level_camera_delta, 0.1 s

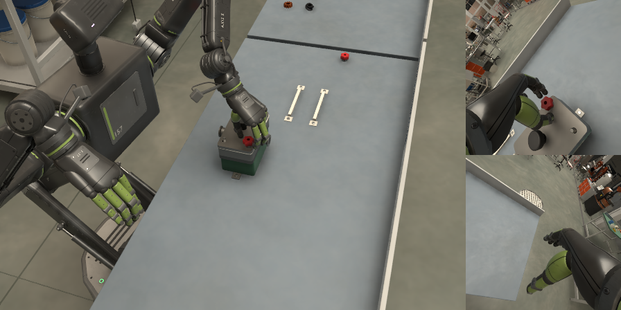R -278 736 612, 0 100 0, 88 0 -48, 96, tips 15 -12 123, 21 106 124, 4 106 125, -13 107 122, -28 104 102. L -21 954 987, 1 100 1, -77 0 64, 41, tips 15 -19 124, 24 -75 125, 6 -74 125, -10 -40 66, -22 -39 60. Base. Camera 1092, -5 72 70, 100 7 0

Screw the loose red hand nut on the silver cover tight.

R500500500t500500500 L501500498499449499501t500500500i501500500m500500500r500500500l500500500 B500500500
